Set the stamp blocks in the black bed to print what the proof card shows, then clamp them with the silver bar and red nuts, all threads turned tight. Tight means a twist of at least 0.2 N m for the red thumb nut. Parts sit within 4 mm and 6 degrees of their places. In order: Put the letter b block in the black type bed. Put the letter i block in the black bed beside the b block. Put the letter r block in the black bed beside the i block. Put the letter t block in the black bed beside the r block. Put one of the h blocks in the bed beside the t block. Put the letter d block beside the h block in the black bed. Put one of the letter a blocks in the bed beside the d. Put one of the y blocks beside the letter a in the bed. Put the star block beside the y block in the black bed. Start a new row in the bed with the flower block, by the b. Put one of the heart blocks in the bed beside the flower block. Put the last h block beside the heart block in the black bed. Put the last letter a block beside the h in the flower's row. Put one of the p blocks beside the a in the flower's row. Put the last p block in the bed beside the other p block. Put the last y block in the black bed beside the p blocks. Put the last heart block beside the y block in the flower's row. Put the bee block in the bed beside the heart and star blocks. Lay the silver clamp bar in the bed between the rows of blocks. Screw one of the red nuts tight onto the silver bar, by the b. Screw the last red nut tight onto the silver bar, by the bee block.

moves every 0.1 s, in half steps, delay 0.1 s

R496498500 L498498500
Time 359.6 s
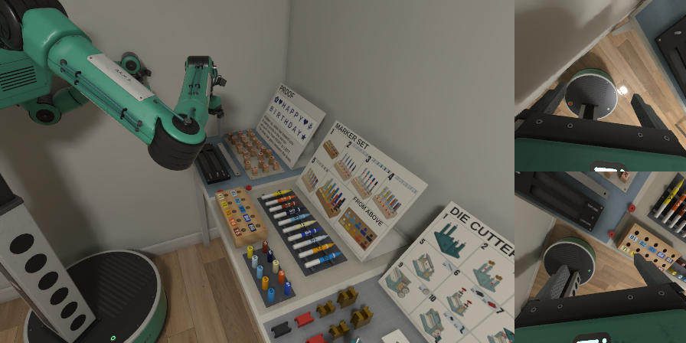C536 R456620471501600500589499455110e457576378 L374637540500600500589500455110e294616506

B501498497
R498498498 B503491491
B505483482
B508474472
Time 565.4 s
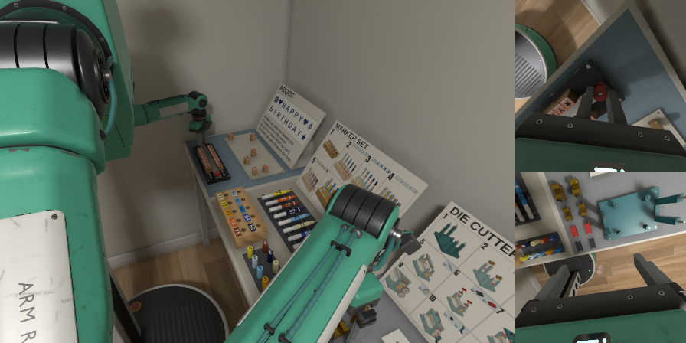C536 R534620313500600499535499406110e471576245 L433678548500600500556500583022e368613483

L500502498498608500500
L500502498498608500500
L500504498498610500500
L500504498498610500500
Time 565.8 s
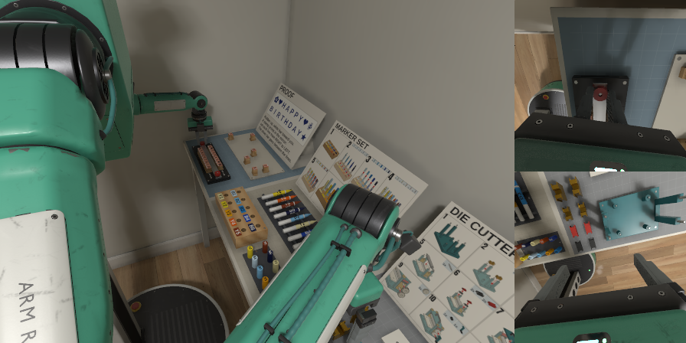C536 R534620313500600499535499406110e472576245 L433678548500600500600500503022e359600498

L500504498498608500500
L500504498498608500500
L500504498498610500500
L500504498498608498500
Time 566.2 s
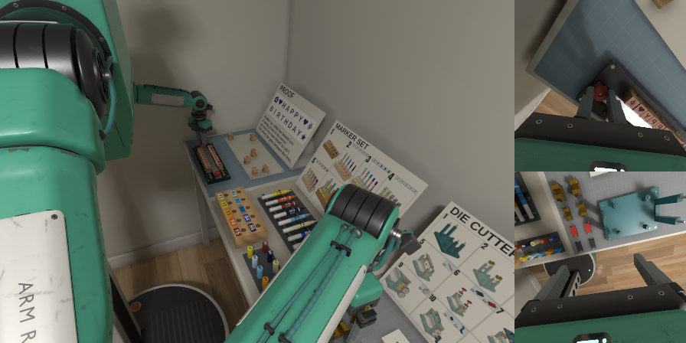C536 R534620313500600499535499406110e471576245 L433678549500600500569501428022e357590508

L500504498498608498500
L500504498498610500500
L500504498498608500500
L500504496498608498500
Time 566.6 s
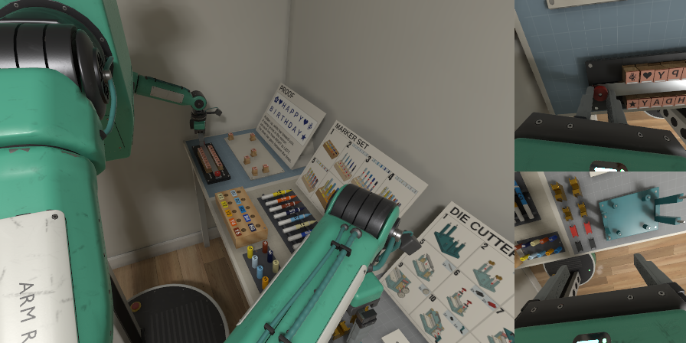C536 R534620313500600499535499406110e471576245 L434678549500600501492501400022e357580517

L500504496498608498500
L500504496498608500500
L500504496498610500500
L500504496498610500500
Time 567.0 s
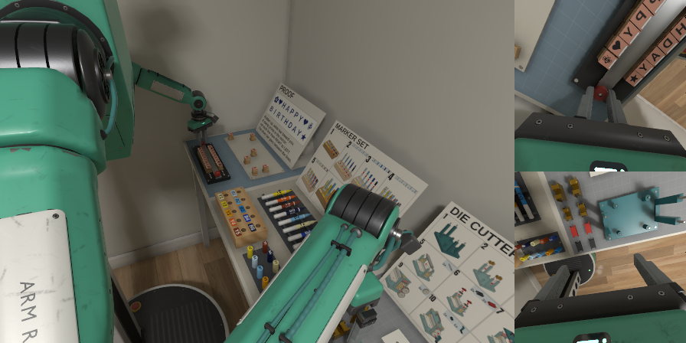C536 R534620313500600499535499406110e471576245 L434678549500600501421500439022e360573523

L498504496496608500500
L498504496496608500500
L498504496498610500500
L496504496498610498500
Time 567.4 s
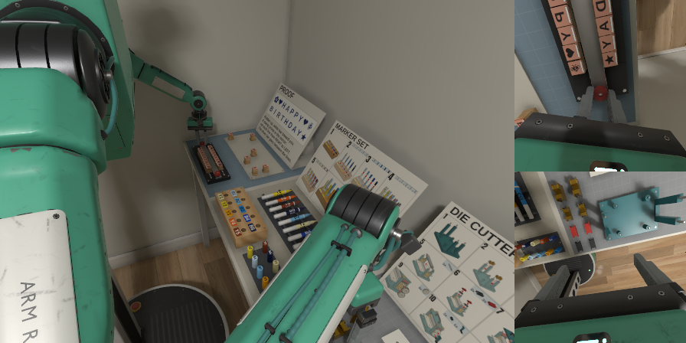C536 R534620313500600499534499406110e471576245 L434678549500600500402500518022e363567527

L496504496496608498500
L496504498498600500500
L496504498498564500500
hold
